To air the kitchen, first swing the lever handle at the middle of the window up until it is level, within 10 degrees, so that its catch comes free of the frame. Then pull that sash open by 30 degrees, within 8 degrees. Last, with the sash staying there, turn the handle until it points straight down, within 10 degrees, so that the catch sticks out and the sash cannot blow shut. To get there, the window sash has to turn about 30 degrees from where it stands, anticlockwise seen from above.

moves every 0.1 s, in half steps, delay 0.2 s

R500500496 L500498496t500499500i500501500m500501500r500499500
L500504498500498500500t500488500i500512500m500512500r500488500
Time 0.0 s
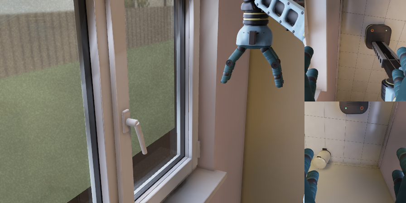C517 R651554396500600500409500541112t519434631i519566631m481566631r481434631e699536350 L567550451500600500591500459112t519566631i519434631m481434631r481566631e591533389

L500512504498494500500
L499514506498492500500t500489500i500511500m500511500r500489500e509506515
R502498496 Lt500489500i500511500m500511500r500489500
Lt500489500i500511500m500511500r500489500
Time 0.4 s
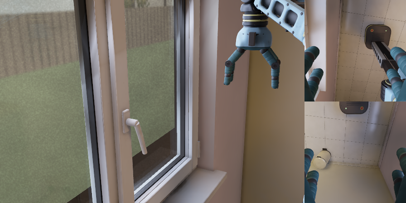C517 R651554396500600500409500541112t519434631i519566631m481566631r481434631e699536350 L567551452500600499592500460095t519555631i519444631m481444631r481556631e591533389

Lt500489500i500511500m500511500r500489500
Lt500489500i500511500m500511500r500489500
Lt500500499i500500499m500500499r500500499
Lt500490499i500516499m500516499r500484499
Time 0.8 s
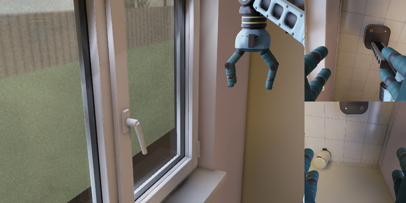C517 R651554396500600500409500541112t519434631i519566631m481566631r481434631e699536350 L567552453500600499592499462071t519543631i519455631m481455631r481545631e592533391

Lt500496500i500504500m500504500r500496500
L503498494i500505500m500505500r500495500
L503498492
hold
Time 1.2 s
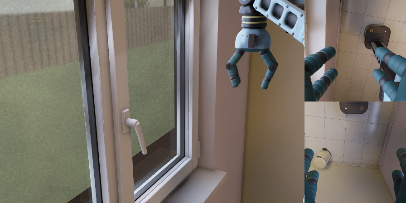C517 R651554396500600500409500541112t519434631i519566631m481566631r481434631e699536350 L567552453500600499592500462054t519535631i519465631m481465631r481535631e592533391

hold
hold
L500498496
hold
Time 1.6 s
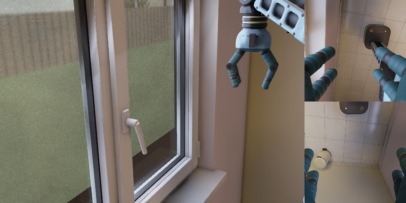C517 R651554396500600500409500541112t519434631i519566631m481566631r481434631e699536350 L567552452500600499592500462055t519536631i519464631m481464631r481536631e592533390

L502502502502502500500
L504514516506502497500
L507530537515504489500
L510548561524506482500e501504510
R500500496 L516562584534504475500e503504512
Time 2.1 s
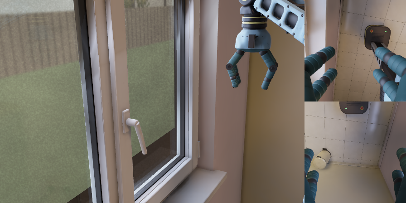C517 R651554396500600500409500541112t519434631i519566631m481566631r481434631e699536350 L567552453500600500592500461055t519536631i519464631m481464631r481536631e592533390

L518574606543498470500e507506515
L517580620554488465500e505506515
L508584629560476461500e505506515
L488586631566458460500e507508515
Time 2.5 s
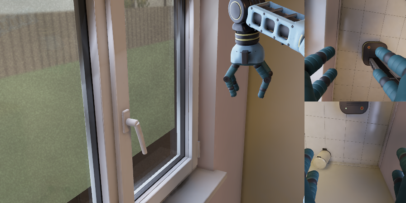C517 R651554396500600500409500541112t519434631i519566631m481566631r481434631e699536350 L570563467514598516591494459055t519535631i519464631m481464631r481536631e592534392

L456588622566438464500e506508517
L414596598561416470500e508508517
L370606562552396477500e510510519
L334620514539378488500e514512521
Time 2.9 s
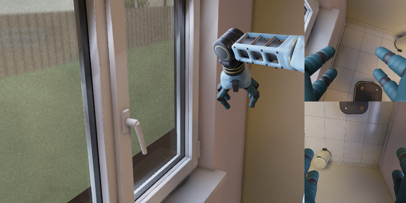C517 R651554396500600500409500541112t519434631i519566631m481566631r481434631e699536350 L569578492527580553596485475055t519535631i519464631m481464631r481536631e593536396

L313626462526366498500e522518526
L315620416515362509500e533526531
L338596390508366521500e549538539
L374560386507374531500e564550544
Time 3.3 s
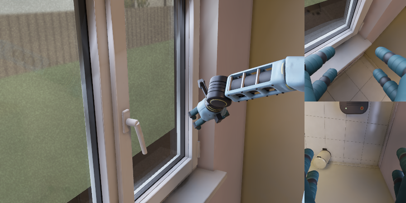C517 R651554396500600500409500541112t519434631i519566631m481566631r481434631e699536349 L543597499489562578591475533055t519535631i519464631m481464631r481536631e594537399

L419524402514388540500e574562547
L459502424520404542500e572568543
L493488447526422545500e567572538
L516484463528440541500
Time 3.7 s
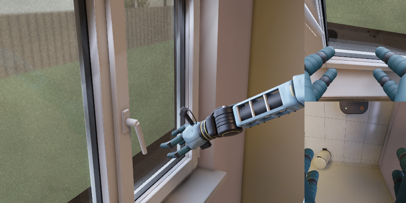C517 R651554396500600500409500541112t519434631i519566631m481566631r481434631e699536349 L517609482430551551548480586055t519535631i519464631m481464631r481536631e604545406

L529488473527454537500
L530490479521468530500
L526494484514478521500
L517496490509488513500
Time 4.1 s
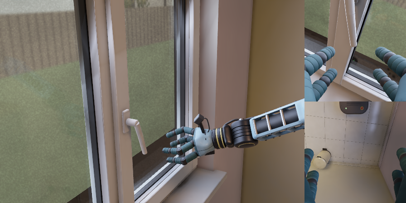C517 R651554396500600500409500541112t519434631i519566631m481566631r481434631e698537350 L517607474406525524517474595055t519535631i519464631m481464631r481536631e615556411

hold
hold
hold
R505500494 L490496499t500495500i500505500m500505500r500495500
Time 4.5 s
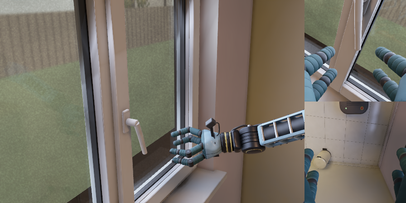C517 R651554396500600500409500541112t519434631i519566631m481566631r481434631e699537349 L520606472402514516511469594055t519535631i519464631m481464631r481536631e618561413

R509500493 L478494502500498500500
R517500490 L453490508498494500500t500495500i500505500m500505500r500495500
R521500486 L431490512498492498500t500495500i500505500m500505500r500495500
R528498485 L416492512498492498500t500495500i500505500m500505500r500495500
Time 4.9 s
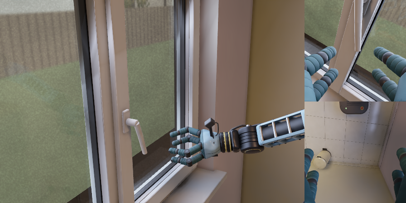C517 R651554396500600500409500541112t519434631i519566631m481566631r481434631e699537349 L519606473402514515510469594049t519532631i519467631m481467631r481533631e617561414

R532498483 L414494512498492498500t500495500i500505500m500505500r500495500
R536498479e530498479 L423496509t500494500i500505500m500505500r500495500
R538500477e531498475 L437498504500496500500t500494500i500505500m500505500r500495500
R540500476e529498475 L458500500t500494500i500505500m500505500r500495500
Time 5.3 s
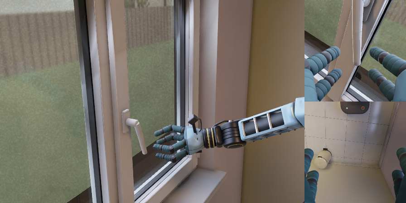C517 R656554394500600500409500541112t519434631i519566631m481566631r481434631e704537347 L506605475402516510505470595038t519526631i519472631m481472631r481528631e607561420

R540500478e526500478 L474500498t500494500i500505500m500505500r500495500
R536498479e522502480 Lt500494500i500505500m500505500r500495500
R530498483e518502484 Lt500494500i500505500m500505500r500495500
R521500486e511502487 Lt500494500i500505500m500505500r500495500
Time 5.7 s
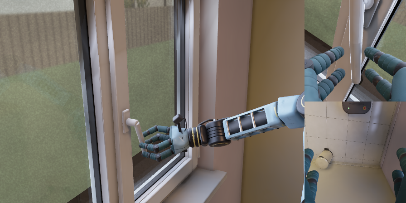C517 R662554391500600500409500541112t519434631i519566631m481566631r481434631e709536343 L496605476402516508503470595025t519519631i519478631m481478631r481522631e601562424

R515498489e509500491 Lt500500499i500505500m500505500r500495500
Re505500494 Lt500501499i500505500m500505500r500495500
Li500505500m500505500r500495500
R503500494 Li500506500m500506500r500499500
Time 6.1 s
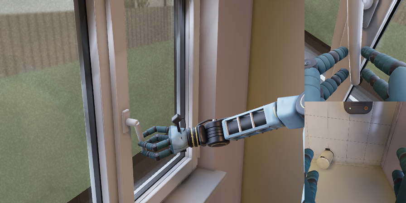C517 R666554389500600500409500541112t519434631i519566631m481566631r481434631e712537340 L496605477402516508503470595016t519515632i519483631m481483631r481517631e601563425

Lt500493498i500510496m500509496r500489496
Lt500480491i500527485m500527485r500470484
Lt500470483i500540470m500540470r500456468
Lt500469480i500542465m500542465r500454463
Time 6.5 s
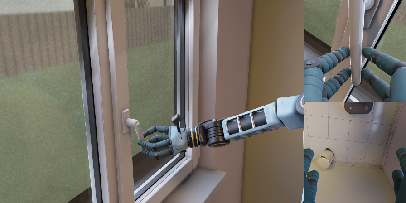C517 R667554389500600500409500541112t519434631i519566631m481566631r481434631e712536339 L496605476402516508503470595013t519517631i519487632m481487632r481516632e601563425

R501500494 L500498496t500470481
R503498492
R503498492 Lr500456464
hold
hold
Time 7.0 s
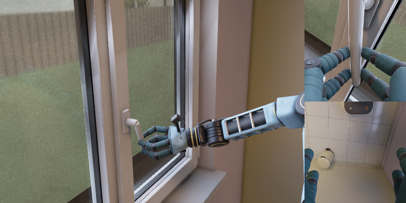C517 R667554389500600500409500541112t519434631i519566631m481566631r481434631e712537339 L496605476402516508503470595010t519514630i519488631m481488631r481514631e600563425

L504496500504500496500
L506494503511500493500
L511488511523500486500
L516482520534500479500
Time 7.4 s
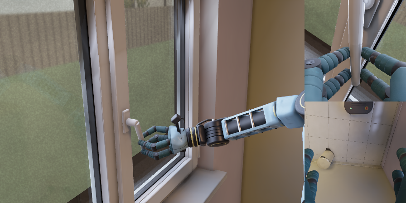C517 R667554388500600500409500541112t519434631i519566631m481566631r481434631e712537339 L496605476402517508503469595009t519514630i519488631m481488631r481514631e600562425

L523472530549502470500t500471483r500458466
L525462534558502465500
L525454534564502462500
L523450530566500462500
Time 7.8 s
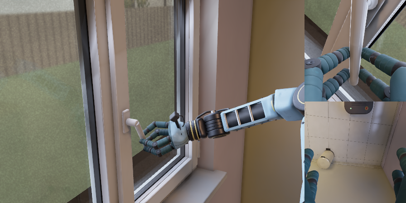C517 R667554388500600500409500541112t519434631i519566631m481566631r481434631e712537339 L497603480405527512497451587009t518514629i519488631m481486631r481512631e598557422

L520446526566500460500
L518442520566500460500
L515440515564502462500
L511440509564502464500
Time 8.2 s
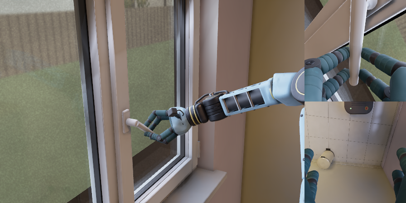C517 R667554388500600500409500542112t519434631i519566631m481566631r481434631e712537339 L501597485412542524482425564010t518514629i519488631m481486631r481512631e593548415

L510440503555502467500
L508446501547500472500m500544464
L506458497534500481500
L505470494523500488500
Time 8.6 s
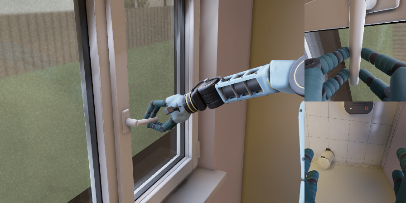C517 R667554389500600500409500541112t519434631i519566631m481566631r481434631e712537339 L502588488422548540465414536010t518513629i519487631m481486631r481512631e588540405

L505478494
hold
hold
Li500543464
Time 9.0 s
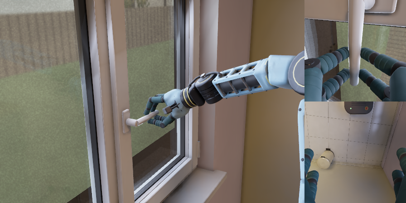C517 R667554389500600500409500541112t519434631i519566631m481566631r481434631e712537339 L502585488426549546458413525010t518513629i519487631m481486631r481512631e586537401

hold
L507490495
L513490491e514506505
L523490486500496500500e524506504
L546490476500490500500e540504498
L571490467500484498500t501473484i500544464m500545463
